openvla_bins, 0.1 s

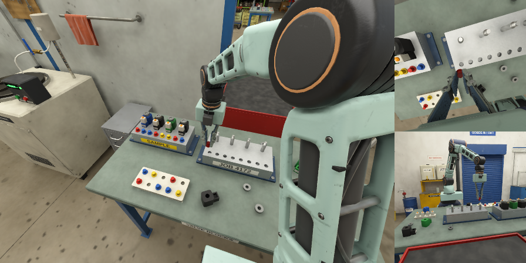R 47 41 661, 0 73 69, 96 20 -21, 14. Base. Head 17 44. Camera 640, 0 -72 -69

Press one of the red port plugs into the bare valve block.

130 133 135 128 128 128 12 128 128 128 128 128
